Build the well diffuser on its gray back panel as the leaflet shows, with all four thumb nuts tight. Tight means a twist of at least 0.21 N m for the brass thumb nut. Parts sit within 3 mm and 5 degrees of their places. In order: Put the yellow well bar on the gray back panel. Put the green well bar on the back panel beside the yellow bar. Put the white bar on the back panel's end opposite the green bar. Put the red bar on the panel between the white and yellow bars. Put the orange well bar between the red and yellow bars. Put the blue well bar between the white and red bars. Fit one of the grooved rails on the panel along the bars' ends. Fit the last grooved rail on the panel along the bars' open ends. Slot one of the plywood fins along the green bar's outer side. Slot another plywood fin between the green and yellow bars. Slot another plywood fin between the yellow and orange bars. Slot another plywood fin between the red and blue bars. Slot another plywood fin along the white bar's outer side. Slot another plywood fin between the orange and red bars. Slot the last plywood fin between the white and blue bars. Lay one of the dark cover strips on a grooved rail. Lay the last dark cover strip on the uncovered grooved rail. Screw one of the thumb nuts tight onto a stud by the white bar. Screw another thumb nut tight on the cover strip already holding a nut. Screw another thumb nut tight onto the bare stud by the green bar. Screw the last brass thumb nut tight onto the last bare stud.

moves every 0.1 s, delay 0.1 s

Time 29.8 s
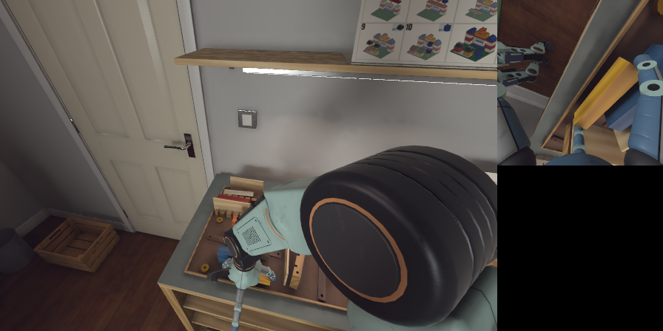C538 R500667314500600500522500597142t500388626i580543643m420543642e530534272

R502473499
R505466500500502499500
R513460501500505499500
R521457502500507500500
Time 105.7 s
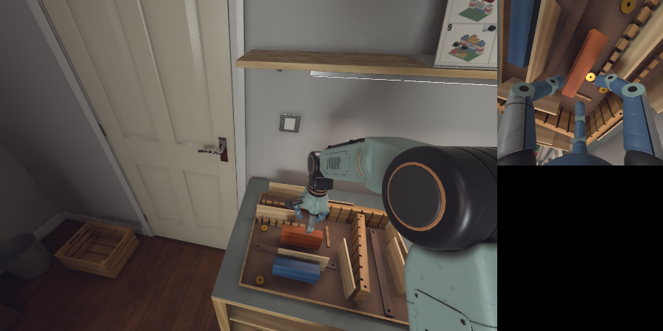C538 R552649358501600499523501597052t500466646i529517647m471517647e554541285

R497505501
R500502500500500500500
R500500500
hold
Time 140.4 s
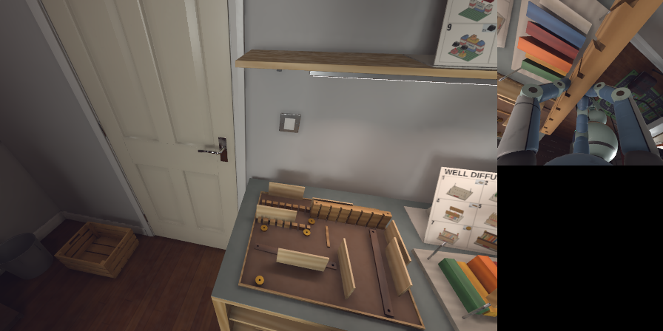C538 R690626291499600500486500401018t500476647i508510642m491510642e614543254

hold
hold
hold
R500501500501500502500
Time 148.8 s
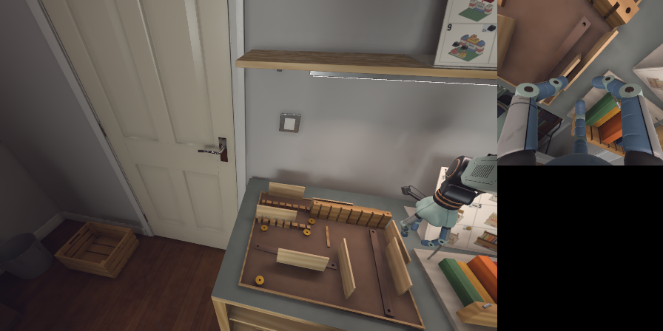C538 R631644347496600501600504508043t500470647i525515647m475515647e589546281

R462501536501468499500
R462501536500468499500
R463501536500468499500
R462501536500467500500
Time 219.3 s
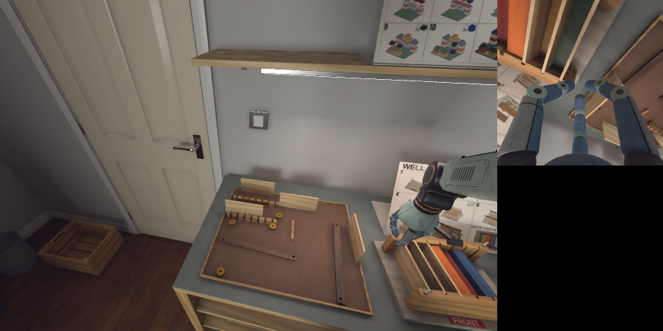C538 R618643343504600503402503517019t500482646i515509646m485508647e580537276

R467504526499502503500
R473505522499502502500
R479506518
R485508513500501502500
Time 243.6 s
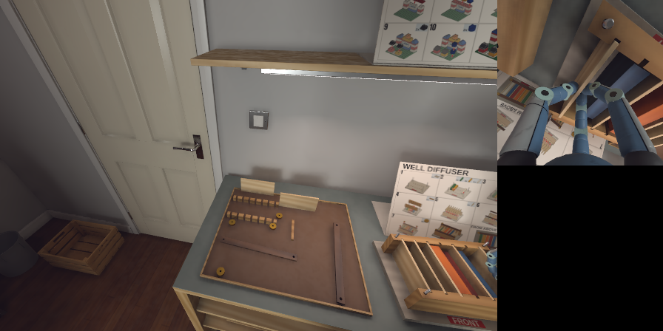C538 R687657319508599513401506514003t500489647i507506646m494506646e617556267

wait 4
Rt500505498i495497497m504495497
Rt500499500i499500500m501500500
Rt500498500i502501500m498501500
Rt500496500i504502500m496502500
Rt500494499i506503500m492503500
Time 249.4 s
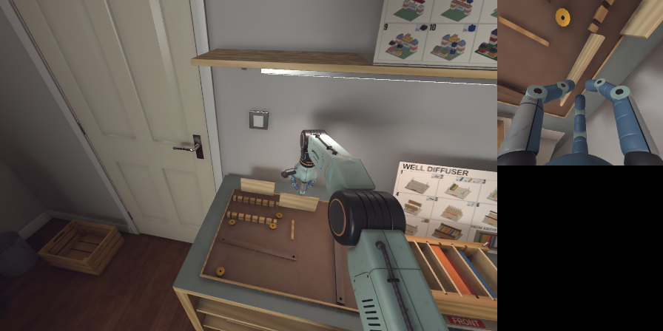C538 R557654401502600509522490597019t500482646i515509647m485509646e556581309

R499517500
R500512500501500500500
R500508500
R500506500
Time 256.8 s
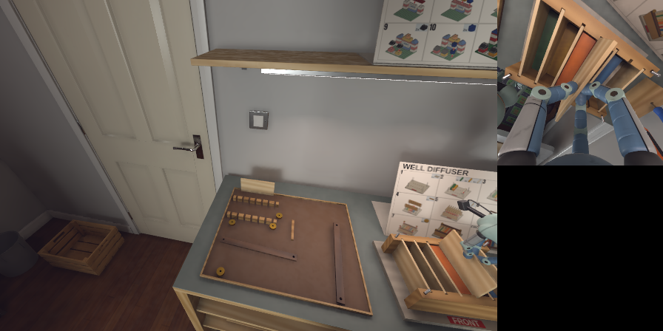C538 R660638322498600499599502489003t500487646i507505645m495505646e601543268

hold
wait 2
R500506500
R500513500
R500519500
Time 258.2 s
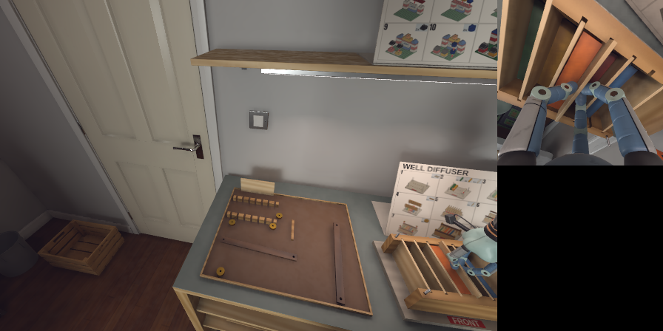C538 R660654322498600499599502489003t500487646i507505645m495505646e605548272

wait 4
Rt500504498i496497498m504497498
Rt500501500i499500500m501500500
Rt500498500i502501500m498501500
Rt500496500i504502500m496502500
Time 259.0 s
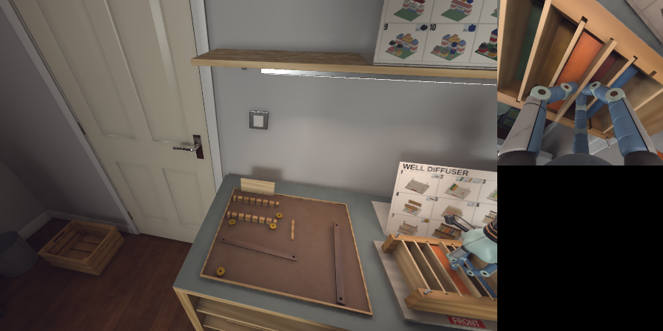C538 R660654322498600499599502489004t500487646i507506645m494506647e605548272

Rt500495500
Ri503501500m497501500
Rt500496501
Rt500496501
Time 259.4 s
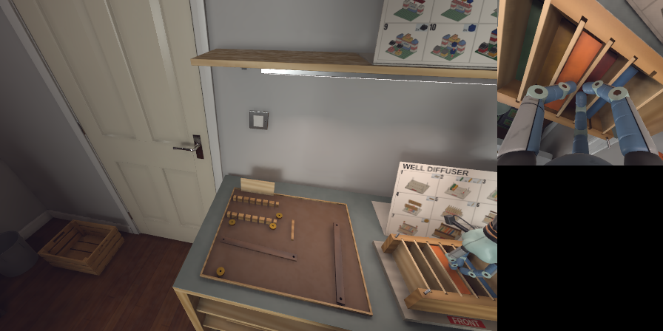C538 R660654322498600499599502489011t500484645i511508645m491507646e605548272

R500498500
R500495500t500496502
R500489500t500499501i501500500m496502500
R500484500t500502500i502501501m495502500
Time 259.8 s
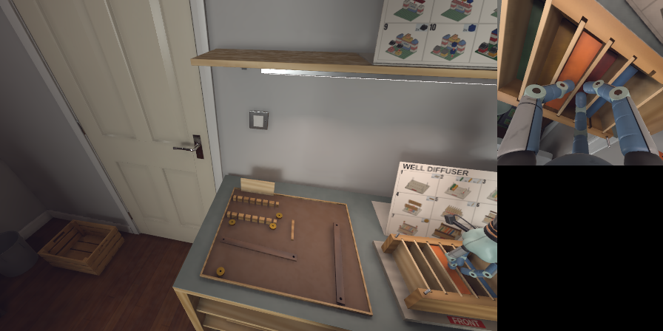C538 R660653322498600499599502489015t500480646i511508645m490507646e604547271

R496483505501498500500t500502500i503501501
R488485513501494500500i503501501
R479489522502489499500m498500500
R471493530503486499500
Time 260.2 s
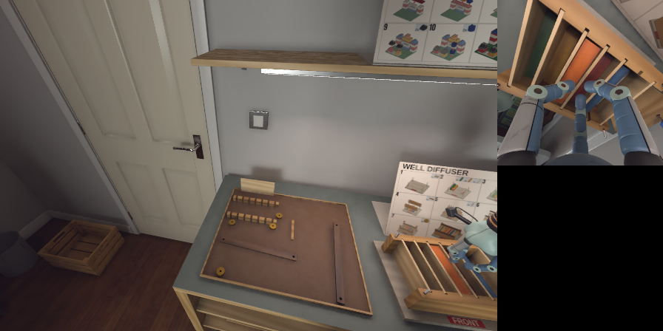C538 R656646326498600500600502496018t500482647i514509646m486509646e600544272

R467496535503484499500
R466498537503483498500
R465499538504483498500
R465500537504483498500
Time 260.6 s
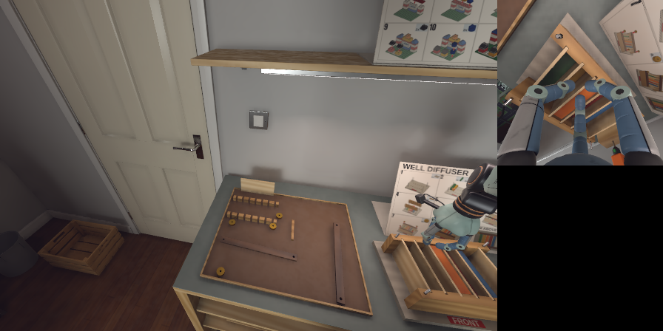C538 R640644344501600505597498524019t500482647i515509646m485509646e593544277

R465501537504482498500
R465501537504482498500
R465500537504483498500
R465500537503483498500
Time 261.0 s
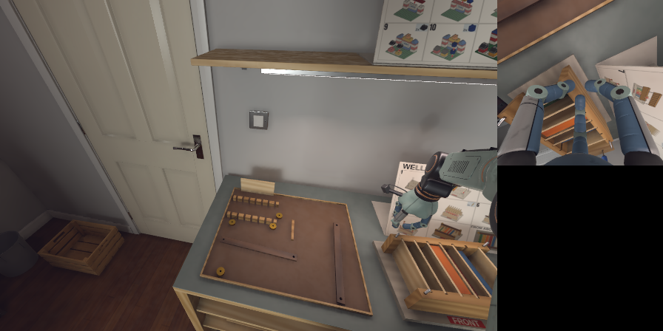C538 R626644358502599510589494546019t500482647i515509646m485509646e586546283

R465500537503483497500
R465500537504483497500
R465500538504483497500
R465501537503483496500
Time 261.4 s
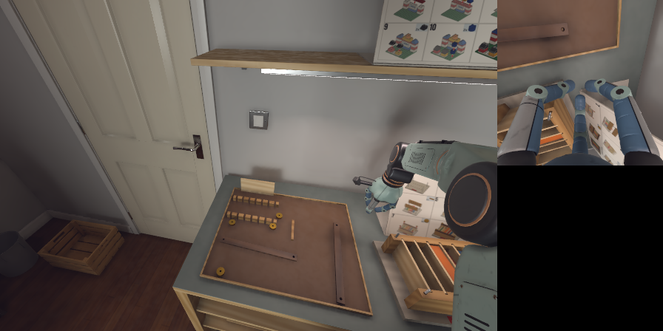C538 R610644375503599516573487567019t500482647i515509646m485509646e579551290

R465500537503483496500
R465500537504483496500
R465501538504483495500
R465501537503484495500
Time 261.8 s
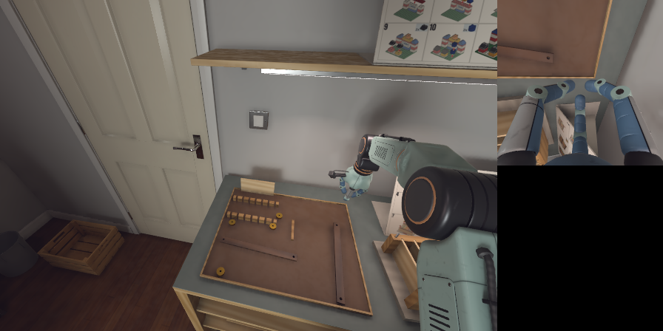C538 R593644394505598521549479584019t500482647i515509646m485509646e572560298

R467502535503484496500
R470504532503485496500
R474505528503487496500
R479506523502490497500
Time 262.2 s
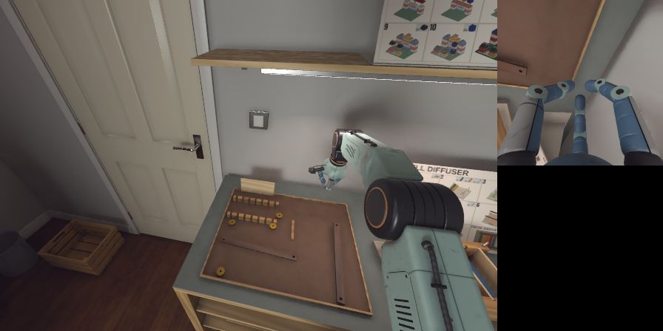C538 R579646408506596526528473592019t500482647i515509646m485509646e566573306

R485507516502493498500
R492508509
R497505504501499499500
R499503501
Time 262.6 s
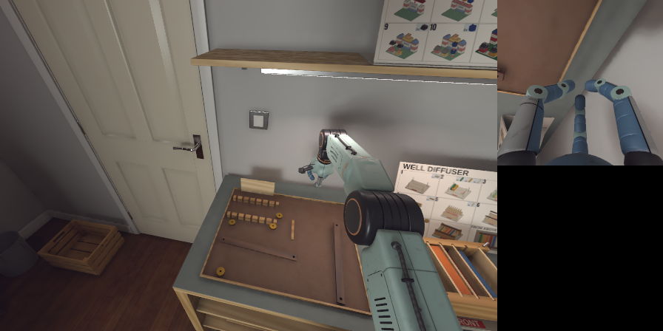C538 R575648413506596528521471594019t500482647i515509646m485509646e563581309

hold
R500500500
hold
B500501500
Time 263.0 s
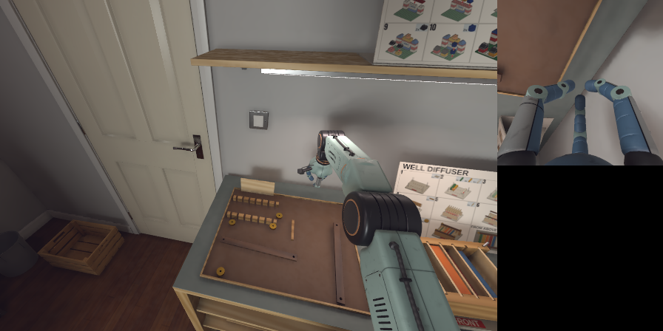C538 R575649413506596528521471594019t500482647i515509646m485509646e563581309

B500505500
B500509500
B500514500
B500518500
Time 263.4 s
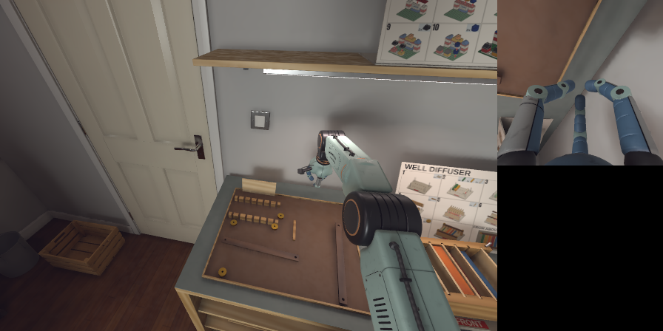C538 R575649413506596528521471593019t500482647i515509646m485509646e563581309

B499522500
B499526500
B500529500
B500531500
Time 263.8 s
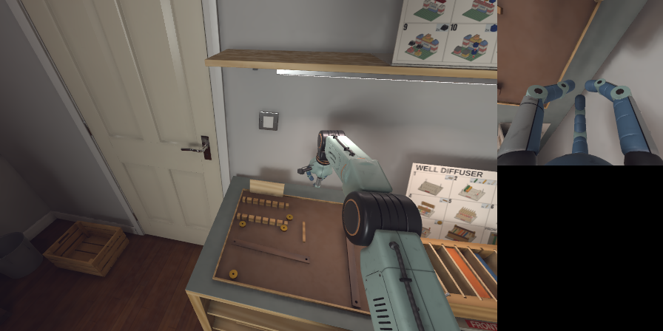C538 R575649413506596528521471593019t500482647i515509646m485509646e563581309

B499533500
B499535500
B499536499
B500537499
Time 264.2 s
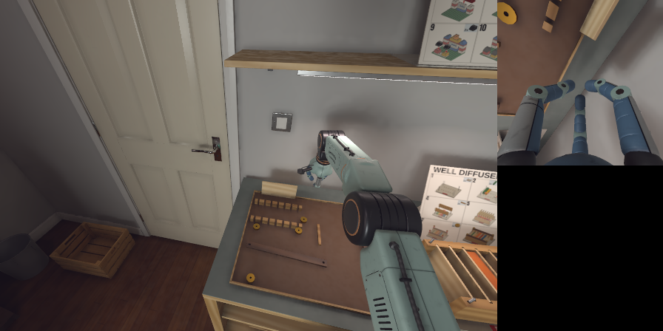C538 R575649413506596528521471593019t500482647i515509646m485509646e563581309

B500537500
B499536500
B499535500
B500533500
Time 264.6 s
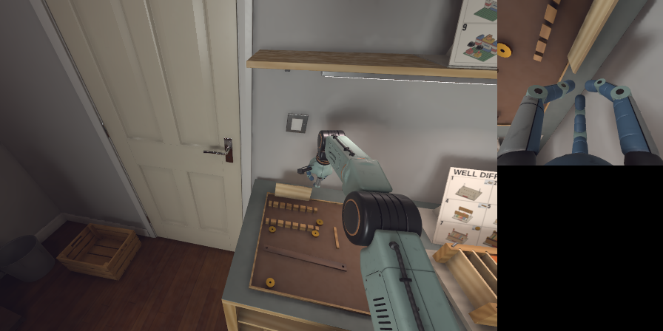C538 R575649413507596528521471593019t500482647i515509646m485509646e565581308

B500530500
B499527500
B499524500
B500520500
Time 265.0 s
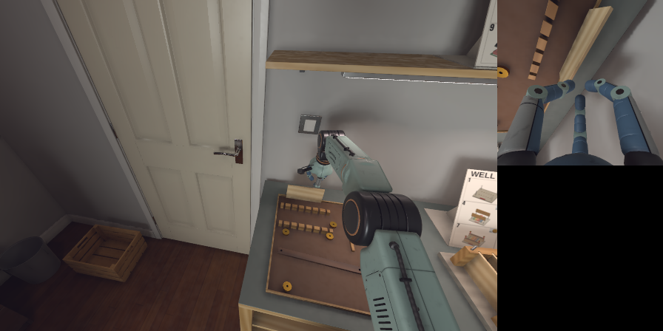C538 R575649413507596528521471593019t500482647i515509646m485509646e564581309

B500516500
B500511500
B500506500
hold
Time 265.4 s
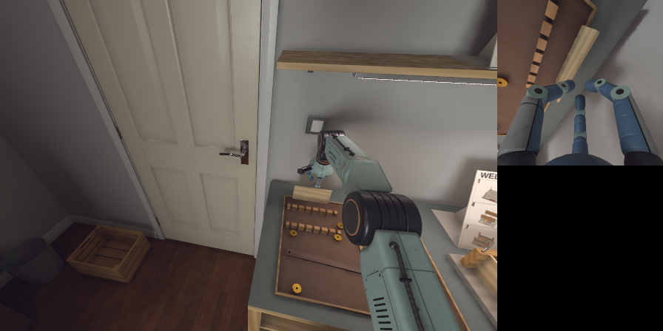C538 R575649413507596528521471593019t500482647i515509646m485509646e564581309

hold
hold
hold
hold
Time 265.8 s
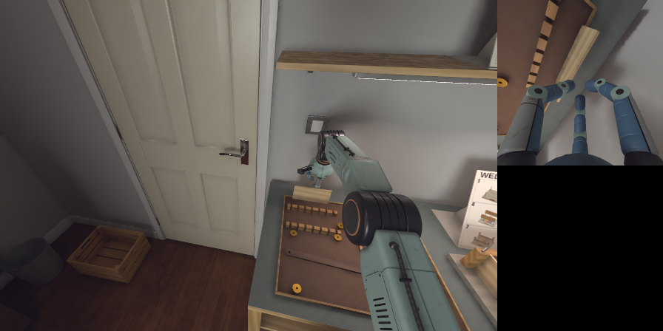C538 R575649413506596528521471593019t500482647i515509646m485509646e563581309

R499507500
R499514500
R499519501
R499520500
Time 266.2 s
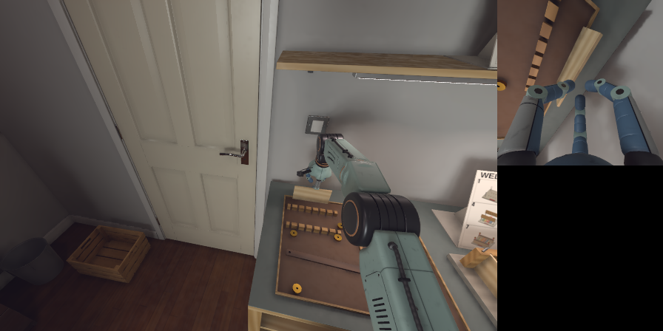C538 R575654413506596528521471594019t500482647i515509646m485509646e563583309

R499516500
R500511500
R500508500
R500507500
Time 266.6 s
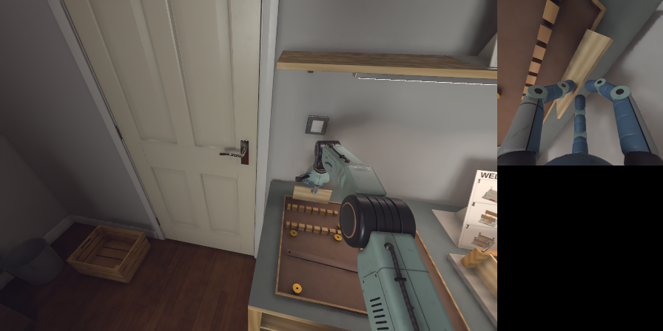C538 R574660413506596528521471593019t500482647i515509646m485509646e563584310

R500504500
hold
hold
Rt500505500i496498500m504498500
hold
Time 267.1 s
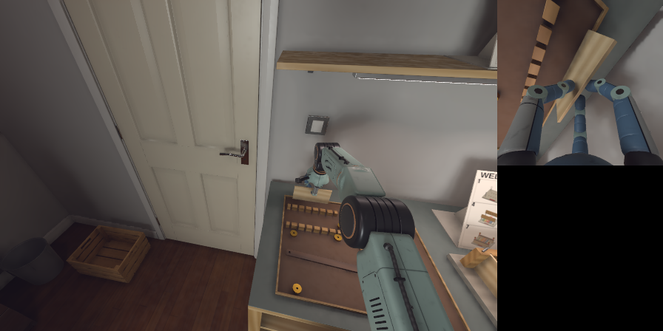C538 R574661413506596528521471593018t500483647i514509646m485509646e563585310

Rt500505500i496497500m504498500
Rt500505500i496497500m504497500
Rt500500499i496497500m504497500
Ri495497500m505497500
Rt500499499i495496499m505496499
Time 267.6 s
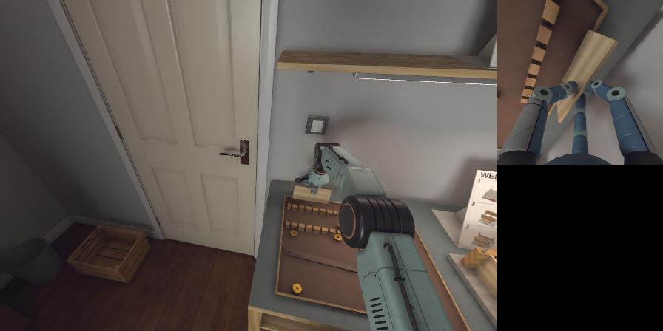C538 R574661413506596528521471593009t500485647i509506647m490506647e563585310

Ri495496499m505496499
Ri498498499m502498499
Rt500505498i494496496m505496496
Rt500508496i491494493m509494493
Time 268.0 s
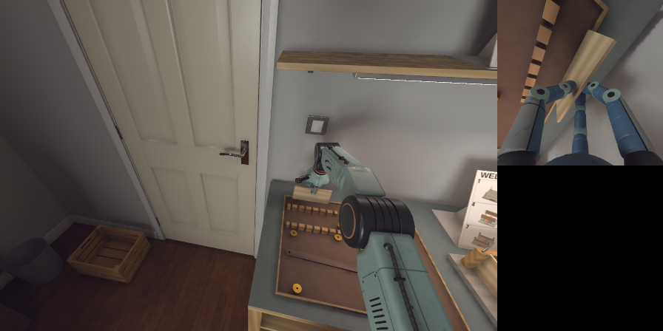C538 R574661413506596528521471593006t500484647i507504647m493505647e563585310

Rt500510496i489493493m511493493
R500498500
R500491500t500509496m510494494
R502484499500500501500
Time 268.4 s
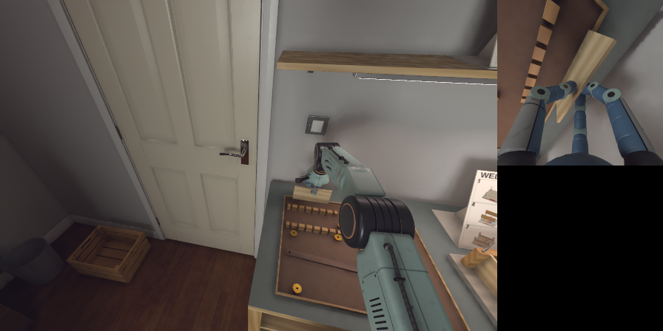C538 R574660413506596528521471594003t500486647i506504646m494504646e563584310

R511482491500504502500
R523484481499508503500
R532484473499511504500
R538486469498513505500
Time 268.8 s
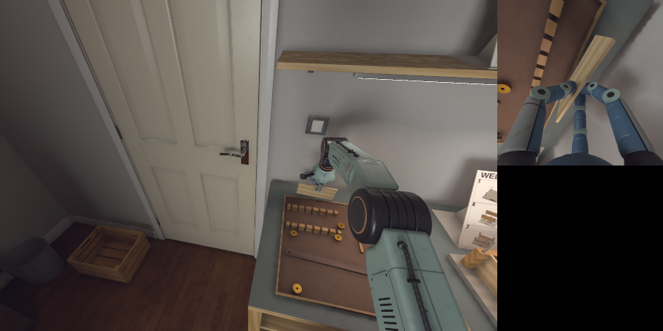C538 R581653407505596527529473592003t500486647i505503646m494504646e568571305

R539488468497513505500
R539489468497514505500
R541489467497514505500
R541489466497514504500
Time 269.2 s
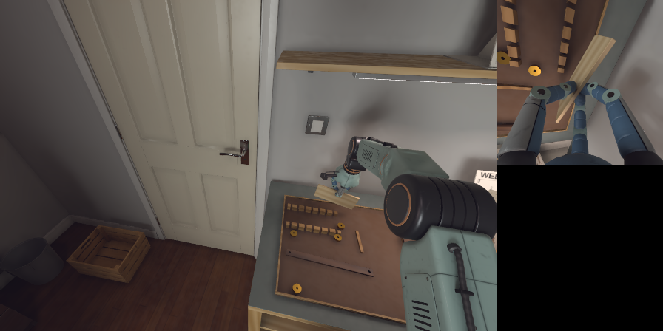C538 R601647391503597523552479583003t500486647i505503646m494503646e577560297

R541490466497514504500
R541490466497515504500
R541490466497515504500
R541489467497514504500
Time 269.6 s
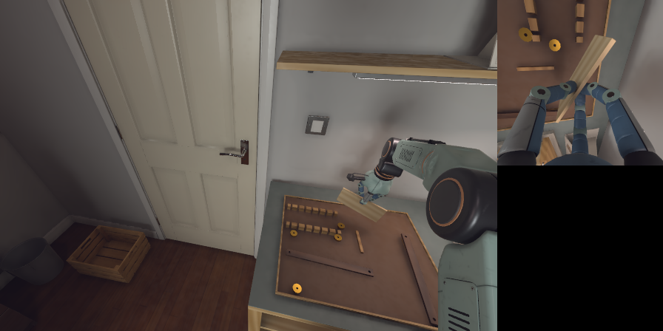C538 R619642376501598519571486569003t500486647i505503646m494503646e585552289

R540489468497514504500
R540491467496514503500
R541490467496515503500
R540490467497515503500
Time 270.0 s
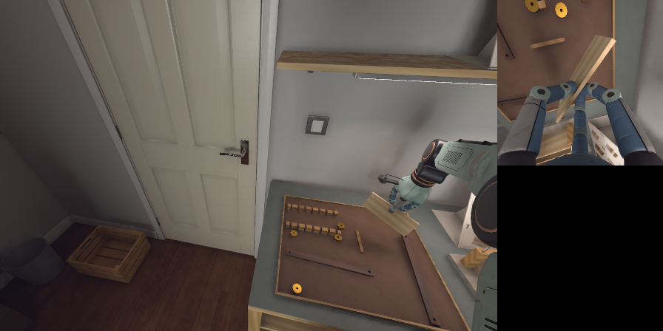C538 R637638361499599514585493553003t500486647i505503646m494503646e593550283

R540490467497514503500
R540490467496514503500
R541490467496515503500
R540490467497514502500
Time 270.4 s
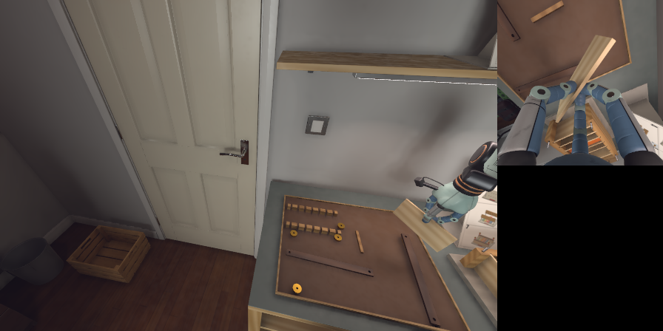C538 R655633346497599510595500533003t500486647i505503646m494503646e601550277

R541490466496514502500
R541490466496515502500
R541491467496515502500
R540491468496514502500
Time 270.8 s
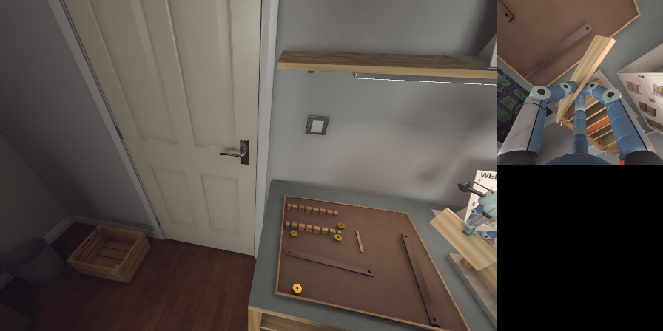C538 R673629331495600505599504510003t500486647i505503646m494503646e611554272

R538493469497514501500
R535495471497513501500
R529498476497511501500
R524501481497509501500
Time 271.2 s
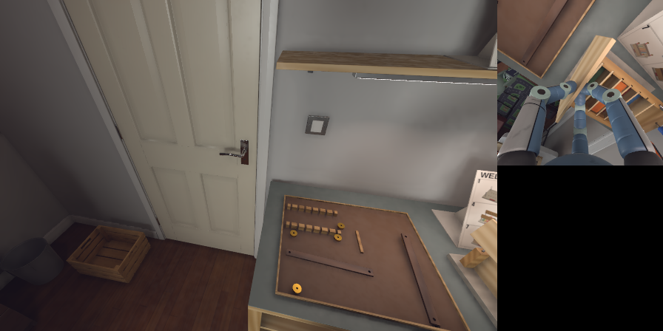C538 R687626320494600502600506493003t500486647i505503646m494503646e621563268

R515504488498505500500
R507506494499502500500
R503504497
hold
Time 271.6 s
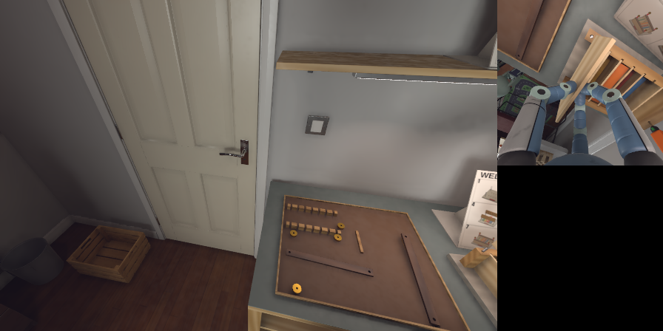C538 R693628315493600500599507486003t500486647i505503646m494503646e625568267

hold
hold
hold
B500497500
B500492500
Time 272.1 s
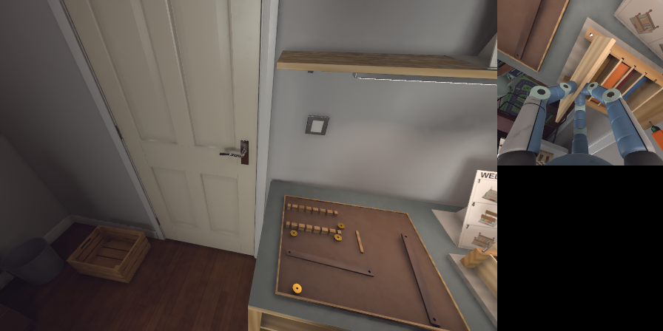C538 R693628315493600500599507486003t500486647i505503646m494503646e625568267

B500486501
B500481501
B501477501
B501473501
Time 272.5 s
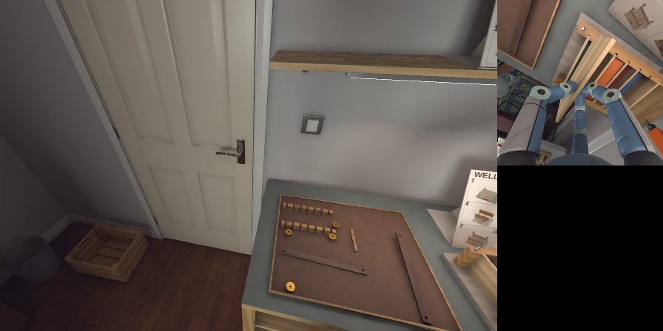C538 R693628315493600500599507486003t500486647i505503646m494503646e625568268

B501469501
B500467501
B500466501
B501465501
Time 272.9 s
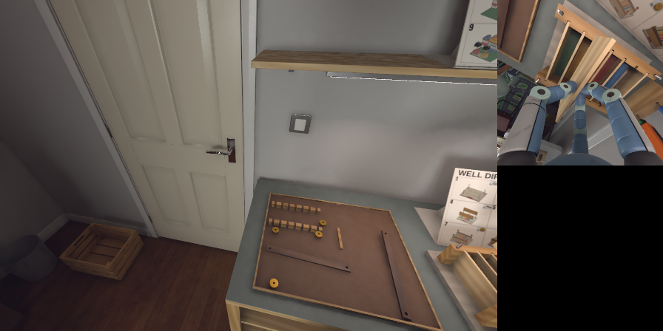C538 R693628315493600500599507486003t500486647i505503646m494503646e623568268

B501465501
B501466501
B501468501
B500470501
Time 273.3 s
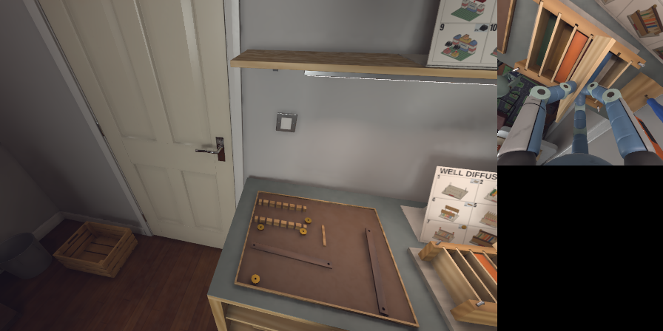C538 R693628315493600500599507486003t500486647i505503646m494503646e625568267

B500474501
B501477501
B501482501
B500487500
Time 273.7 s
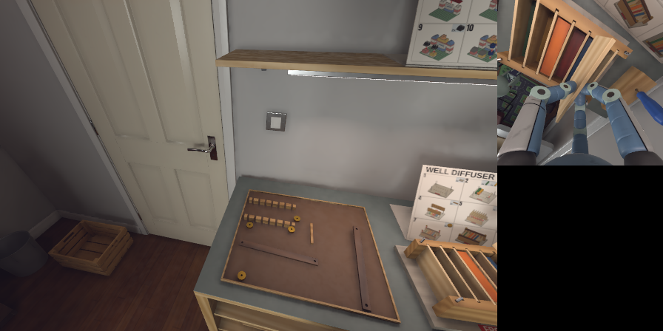C538 R693629315493600500599507486003t500486647i505503646m494503646e624568267

B500492500
hold
hold
R499504500
